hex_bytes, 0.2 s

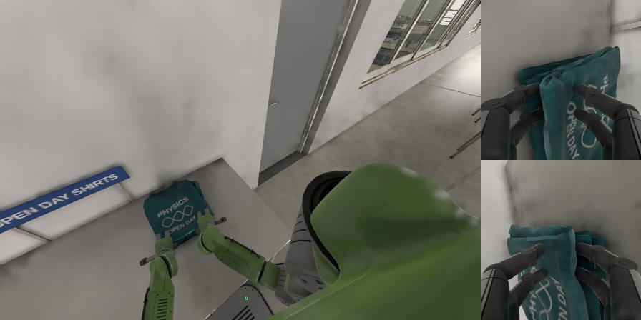R -183 809 370, -29 68 67, 31 73 -61, 37, tips 19 -26 147, 18 27 147, -18 26 146, -18 -26 147. L -352 809 258, -39 71 58, -28 -70 66, 41, tips 18 27 147, 18 -30 146, -18 -26 145, -18 27 147. Base. Head -34 46. Camera 1691, 0 72 70, 100 0 0

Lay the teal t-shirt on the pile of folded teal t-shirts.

8037EB808800800800AF180080080080080080080081080280080080080080E7FB800800800A198008008008008008008007EA802800800800800800800800800
